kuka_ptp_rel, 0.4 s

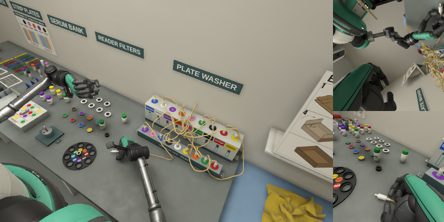R joints 25 22 -54 94 45 -47 22, 396 84 -4, -26 41 -88, 84 54 1, 6, tips 18 32 106, 18 63 108, 6 43 74, -10 40 66, -21 39 59. L joints 16 40 -2 90 134 -84 -170, 475 202 274, 64 -76 9, 76 65 -1, 6, tips 18 -32 107, 18 -62 108, 6 -43 74, -9 -40 66, -21 -39 60. Torso joints 354. Base. Camera 77 -306 754, 63 32 -70, 51 -86 7

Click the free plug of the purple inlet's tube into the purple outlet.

R: PTP_REL {A1 -0.06, A2 -0.01, A3 -0.04, A4 -0.15, A5 0.03, A6 0.16, A7 -0.12}
R: GRIP(0.0)
R: SET_thumb({thumb_x -0.7, thumb_y 5.7, thumb_z -0.4})
R: SET_index({index_x -0.3, index_y -5.0, index_z 0.5})
L: GRIP(5.9)
